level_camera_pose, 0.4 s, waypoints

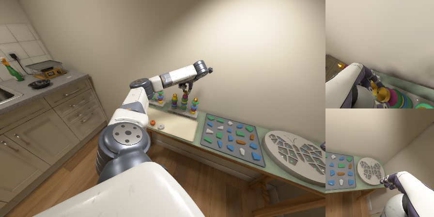R 365 184 138, 0 100 0, 89 0 46, 96, tips 15 -12 123, 21 106 124, 4 106 125, -13 107 122, -28 104 102. L 163 404 670, 0 100 0, 44 0 -90, 19, tips 14 -23 124, 17 -69 125, 7 -45 69, -10 -42 62, -22 -40 56. Base. Head 63 40. Camera 608, 0 64 77, 100 0 0
R591546285500600500589500546096t500500500i500500500m500500500r500500500l500500500 L541601417500600500544500410019t500500500i500500500m500500500r500500500l500500500 B500500500 E500500

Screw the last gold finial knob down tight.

L541601417500600500544500410000t500482496i500519497l501500499
